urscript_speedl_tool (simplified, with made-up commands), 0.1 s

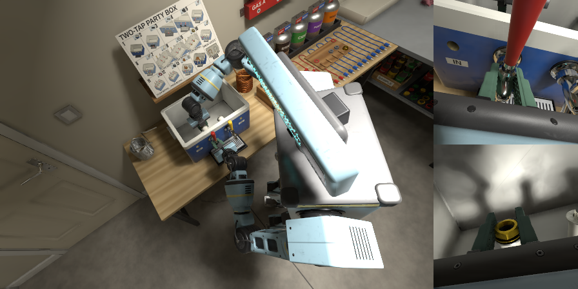R -225 934 612, 7 100 5, 84 -8 54, 30. L -153 916 500, -53 36 77, 83 2 56, 23. Base. Camera 1079, -14 87 46, 99 16 0

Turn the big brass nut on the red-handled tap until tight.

right: speedl(in_tool([-0.008, 0.015, -0.002, -1.18, -0.03, -0.02]), a=5)
right: rq_move(255)
left: speedl(in_tool([0.000, 0.000, 0.000, 0.00, 0.00, 0.00]), a=5)
left: rq_move(254)
set_base([0.000, 0.000, 0.00])
